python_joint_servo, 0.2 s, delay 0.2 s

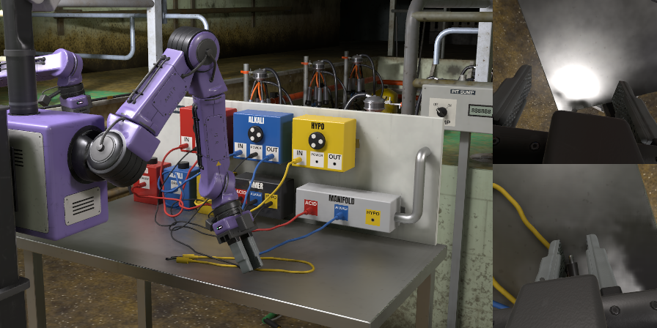R joints 147 13 -10 135 -71 -42 172, 324 -421 22, -8 -51 -86, -99 16 0, 27. L joints 126 61 79 122 -35 -109 70, 425 196 252, 15 -8 -99, -43 -90 0, 94. Torso joints 670. Base. Camera -1010 -1203 610, 84 50 -22, 51 -86 0
right.servo_j([2.560, 0.230, -0.183, 2.349, -1.238, -0.737, 3.007])
right.gripper.move(0.027)
left.servo_j([2.195, 1.066, 1.371, 2.122, -0.614, -1.909, 1.218])
left.gripper.move(0.094)
torso.move(0.670)
base.move(0.000, 0.000, 0.000)

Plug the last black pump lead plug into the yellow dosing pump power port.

right.servo_j([2.533, 0.129, -0.112, 2.351, -1.138, -0.696, 3.009])
left.servo_j([2.194, 1.065, 1.371, 2.120, -0.615, -1.909, 1.216])
